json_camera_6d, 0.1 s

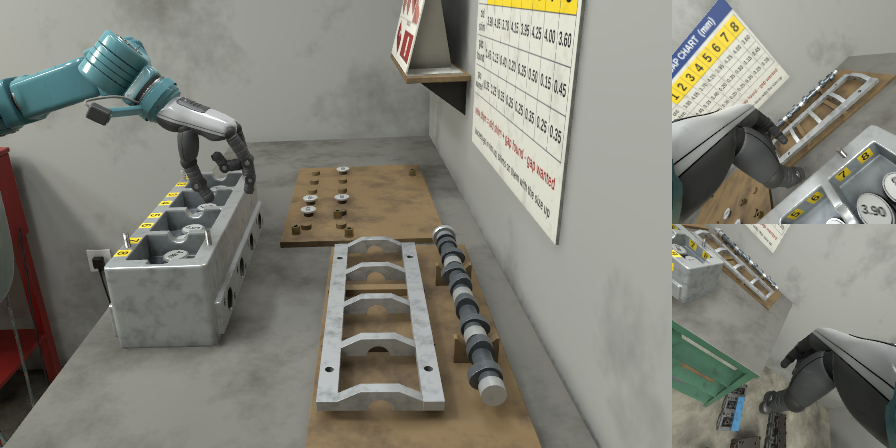R -449 88 453, 5 93 37, 99 1 -15, 28, tips 15 17 124, 15 76 125, 6 44 74. L -150 -49 807, 24 91 34, -97 19 17, 28, tips 16 -17 124, 15 -76 125, 7 -44 73. Base. Camera 430, -4 -93 -38
{"right": {"position": [-0.449, 0.088, 0.453], "rotation": [0.141, -0.375, 0.916, 0.989, 0.007, -0.150], "gripper": 0.028, "thumb": [0.015, 0.017, 0.124], "index": [0.015, 0.076, 0.125], "middle": [0.006, 0.044, 0.074]}, "left": {"position": [-0.150, -0.049, 0.807], "rotation": [-0.088, 0.364, -0.927, -0.967, 0.191, 0.166], "gripper": 0.028, "thumb": [0.016, -0.017, 0.124], "index": [0.015, -0.076, 0.125], "middle": [0.007, -0.044, 0.073]}, "base": [0.000, 0.000, 0.000]}

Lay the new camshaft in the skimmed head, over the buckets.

{"right": {"position": [-0.449, 0.088, 0.452], "rotation": [0.141, -0.375, 0.916, 0.989, 0.007, -0.150], "gripper": 0.028, "thumb": [0.015, 0.017, 0.124], "index": [0.015, 0.076, 0.125], "middle": [0.006, 0.044, 0.074]}, "left": {"position": [-0.141, -0.051, 0.811], "rotation": [-0.097, 0.363, -0.927, -0.959, 0.216, 0.185], "gripper": 0.028, "thumb": [0.016, -0.017, 0.124], "index": [0.015, -0.076, 0.125], "middle": [0.007, -0.044, 0.074]}, "base": [0.000, 0.000, 0.000]}
